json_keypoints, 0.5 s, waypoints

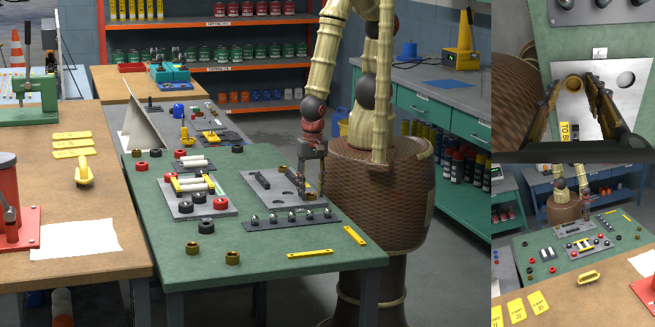R 171 269 36, 0 -1 -100, 82 57 -1, 49. Base. Camera -363 2380 832, 32 -90 -31, -94 -34 0
{"arm": {"points": [171.5, 270.2, 156.4, 142.8, 249.4, 36.7, 199.6, 288.6, 36.2]}, "base": [0.0, 0.0, 0.000]}

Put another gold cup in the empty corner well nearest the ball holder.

{"arm": {"points": [177.9, 302.9, 202.4, 145.4, 279.6, 82.7, 209.7, 323.9, 82.1]}}
